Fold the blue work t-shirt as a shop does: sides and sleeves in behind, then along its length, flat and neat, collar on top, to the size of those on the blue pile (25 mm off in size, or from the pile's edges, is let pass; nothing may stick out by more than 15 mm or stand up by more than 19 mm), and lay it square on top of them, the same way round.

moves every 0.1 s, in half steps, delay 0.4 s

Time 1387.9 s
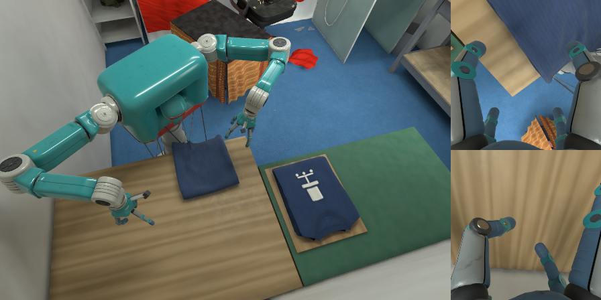C560 R415726315500600500458500409040t500474623i597500608m500527623r404500608e344675330 L516733405470594485418466453122t500568624i568500623m500432623r432500624e559684480

L453456456502446570500e502528512
L467448454505444574500e502524516
L481448454510442579500e503528518
L499446454514440583500
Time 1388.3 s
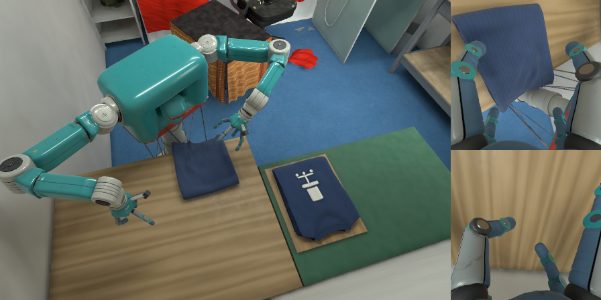C560 R415726315500600500458500409040t500474623i597500608m500527623r404500608e344675330 L501729397442574465459437434122t500568624i568500623m500432623r432500624e559688482

L517448453517440586500
L534456456520440592500
L551466462522440594500
L566478468524442593500
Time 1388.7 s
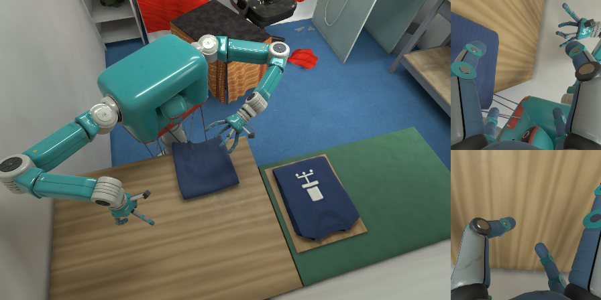C560 R415725315500600500458500409040t500474623i597500608m500527623r404500608e344675330 L495717386430537439529437428122t500568624i568500623m500432623r432500624e560694485

L575494475524442595500
L582510484522444594500e494534513
L586524493520446590500e494532515
L583536504519446586500e494530515
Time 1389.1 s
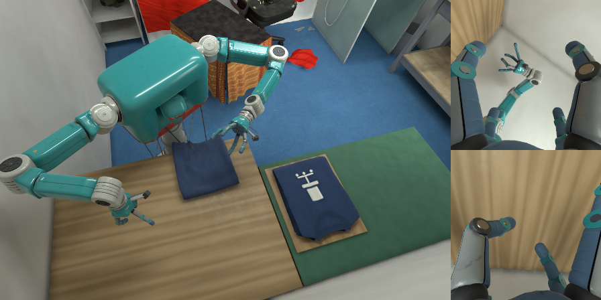C560 R415725315500600500458500409040t500474623i597500608m500527623r404500608e344675330 L505708376449505414586490449122t500568624i568500623m500432623r432500624e560701488

L579548512516448582500e494528513
L574554519515450575500e494528513
L565558527514452567500e496522513
L555558532511456559500e496518513
